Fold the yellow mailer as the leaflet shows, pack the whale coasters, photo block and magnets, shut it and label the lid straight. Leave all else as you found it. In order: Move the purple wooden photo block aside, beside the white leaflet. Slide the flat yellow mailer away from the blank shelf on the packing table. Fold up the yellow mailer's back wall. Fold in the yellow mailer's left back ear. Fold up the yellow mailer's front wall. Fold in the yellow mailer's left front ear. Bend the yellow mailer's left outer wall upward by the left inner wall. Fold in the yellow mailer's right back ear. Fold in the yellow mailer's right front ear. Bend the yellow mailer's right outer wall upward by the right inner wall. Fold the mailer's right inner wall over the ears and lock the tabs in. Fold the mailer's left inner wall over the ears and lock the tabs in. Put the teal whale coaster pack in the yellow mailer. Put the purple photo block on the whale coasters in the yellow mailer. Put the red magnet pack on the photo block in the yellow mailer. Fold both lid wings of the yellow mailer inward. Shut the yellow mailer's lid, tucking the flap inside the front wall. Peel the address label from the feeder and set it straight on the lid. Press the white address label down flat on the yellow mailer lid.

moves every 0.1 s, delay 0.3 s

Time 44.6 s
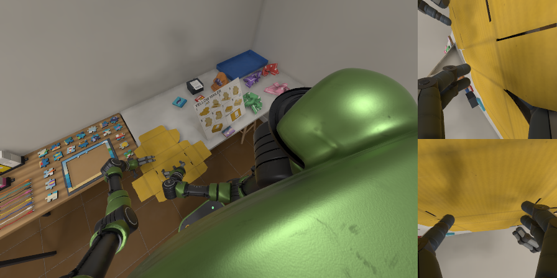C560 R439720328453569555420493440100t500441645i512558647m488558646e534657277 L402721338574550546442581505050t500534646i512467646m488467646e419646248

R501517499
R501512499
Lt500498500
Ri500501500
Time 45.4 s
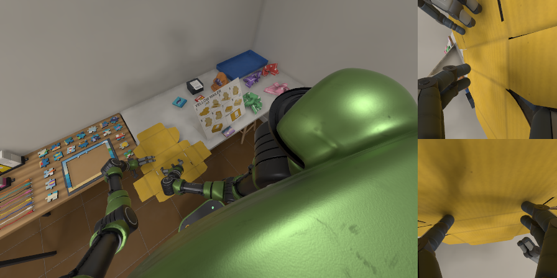C560 R435727332453568556420493440100t500440645i512557646m488558646e527657278 L402721338574549546442582505053t500538645i512467646m488467646e419646248

Rt500501501i500502501 L506478491505504503500t500493500
L509474485509506505500
Rt500502501 L511477481512508505500t500492499
L512483480515510505500t500491499
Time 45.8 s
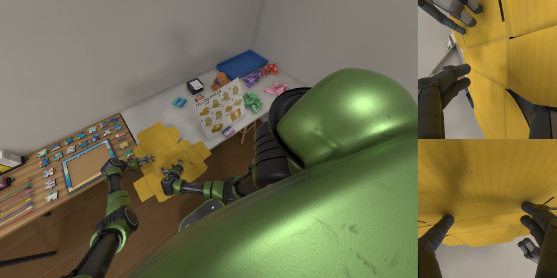C560 R435727332453568556420493440100t500440645i512557646m488558646e527657278 L403720338574549546442581506053t500537646i512467646m488467646e420646247

L511489481516511505500
Ri500502500 L510494481517511505500t500490499
L510496481517511505500
L511499480517510504500t500491498
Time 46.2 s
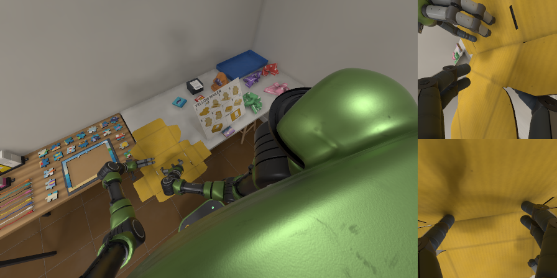C560 R435727332453568555420493440100t500441646i512558647m488558646e527657278 L406712332575548545439576522052t500537646i512467646m488467646e426652237

L511501479517510504500
Ri500499500 L513504477515508503500
Ri500498500 L513505478513506502500t500495499
Rt500500499i500497500 L511505484508504501500t500496499
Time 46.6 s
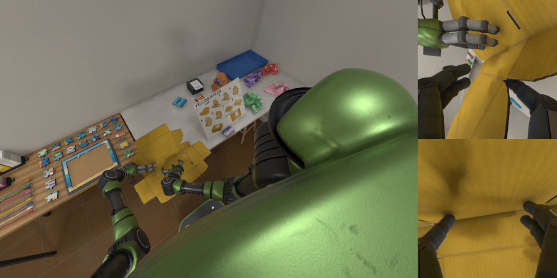C560 R436727332453569555420494440100t500442646i512560647m488558646e527657278 L409710326578543545439565545049t500533646i512467646m488467646e431654229

Ri500496500
Lt500498500
Ri500495501 L501502500498499499500t500499500
L495499509493497498500t500501500
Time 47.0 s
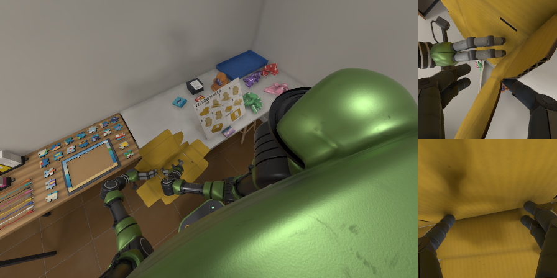C560 R435728332453569555420494440101t500441646i512561646m488558646e527657278 L413711319581538545441554560046t500530645i512467646m488467646e435656223

Rt500500501i500494501 L490497519488494497500
L487496524483492497500t500501500
Ri500494501 L489498523482490496500t500501500
Ri500494502 L490500521481489495500
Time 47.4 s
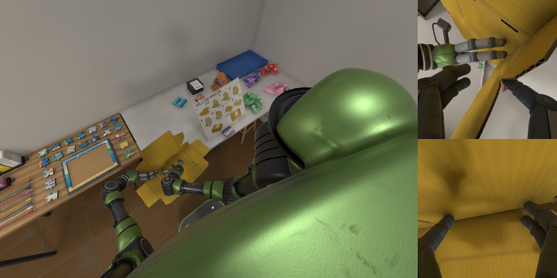C560 R435728332453569555420493440101t500441645i512560646m488558646e527657278 L413711319581539545441555559046t500530645i512467646m488467646e435656224

Rt500501501 L491503520481489495500t500500501
Ri500494502 L491506521482488495500t500500501
L488508519483489495500
Ri500494501 L480507511487491496500
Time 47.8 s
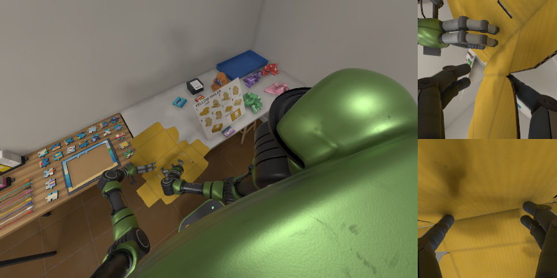C560 R435728332453569555420494440101t500440645i512559646m488558646e527657278 L408711327578544545439569539049t500533645i512467646m488467646e430654231

Rt500501500i500497500m500499500 L470503500491494498500
Rt500505501m500496501 L462499489495497500500
Rt500506501i500496500m500495501 L459498482496497501500
Rm500496501 L457504480494493502500t500501499
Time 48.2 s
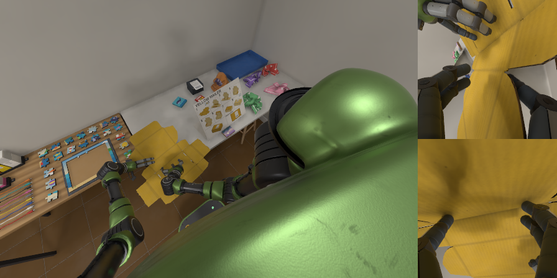C560 R435727332453569555420493441101t500439646i512558647m488558646e527657278 L403714334575548546440579515049t500534646i512467646m488467646e424650240

Rm500499500 L459513482492489504500
Rt500504501i500497501m500501500 L472512489493490503500
Rt500503501m500502500 L487507495
Rt500502500i500498500
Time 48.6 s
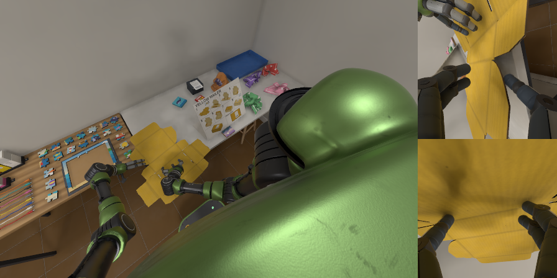C560 R435727332453569556420493441099t500440646i512558646m488554647e527657278 L389714329572551547440580506049t500534646i512467646m488467646e417647242

Rm500502500 L501499500500500501500
Rt500503500i500497500m500500499 L501499500
L503499498500499501500t500504500i500495500m500495500
Rt500502501i500498501m500501500 L515499490497495504500t500513500i500486500m500487500
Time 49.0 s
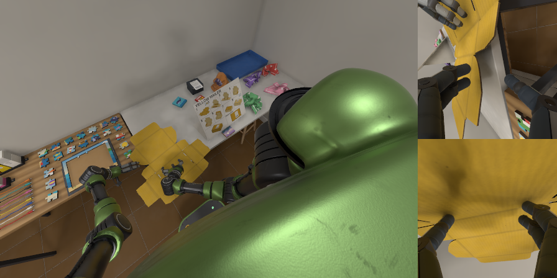C560 R435727332453569556420493441099t500440646i512558647m488555647e527657278 L381718326567555550438578496050t500535645i512467646m488467646e415646242

L528499481494490507500t500514500i500485500m500486500
Rt500502500 L538498481493488508500m500489500
Ri500499500 L540498487494489507500t500505500
Rt500503500i500498500m500499500 L537495492495492503500
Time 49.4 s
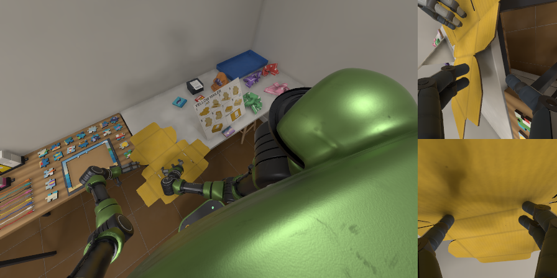C560 R436727332453569556420493441099t500440645i512559646m488555647e527657278 L383718325565557550436577494058t500538645i512463646m488463647e418648240

L533490492495493498500
L531482491493492493500
L531477491492489490500
Rt500502501i500498501m500501500 L533476497493488487500
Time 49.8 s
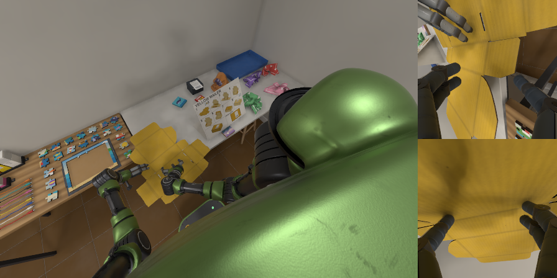C560 R435727332453569555420493441100t500441645i512559646m488557647e527657278 L395717320552567553432570479079t500549645i512452646m488453647e433655228

L534479506495488484500
Rt500501501 L533486517499491483500
Rt500501500i500499500 L530493525502494485500t500499501
Rt500502500 L525504531504497489500
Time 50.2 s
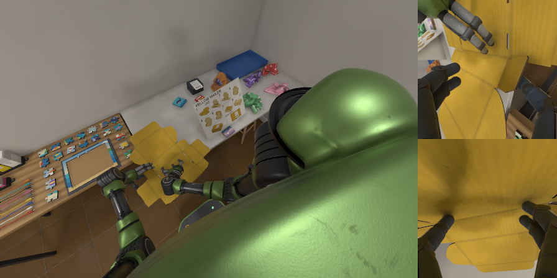C560 R435727332453569555420493441100t500440645i512558646m488556647e527657278 L407710317552566554443574465080t500550645i512452646m488452647e438656223

Rt500503500i500498500m500499500 L519512533504499493500t500498501
L512518530
Rt500502501m500502500 L506519524t500498500
Ri500498501 L502513515
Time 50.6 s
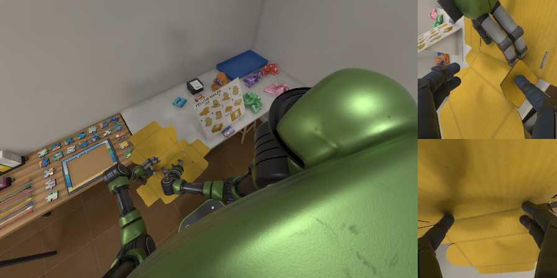C560 R435727332453569555420493441100t500440645i512558646m488557647e527657278 L417707325558556560460583461081t500550646i512452646m488452647e438656226

hold
Rt500501500
Rt500502500 L500498497
Rt500504500i500497500m500499499 L499489487t500501499
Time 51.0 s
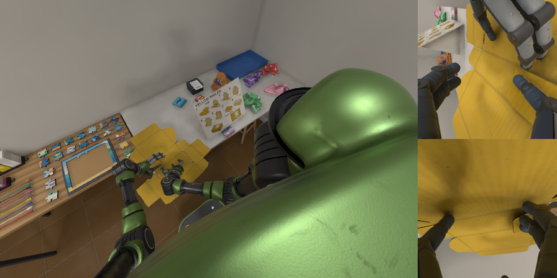C560 R435727332453569556420493441100t500441645i512559646m488556647e527657278 L420713334560553561463585463078t500548646i512452646m488452647e435654233

Rm500499500 L496480475499500501500
Rt500503501 L489478466498500502500t500502499
Rt500502501i500498501 L483483464496501505500
Rm500501500 L478493468496503509500t500501500
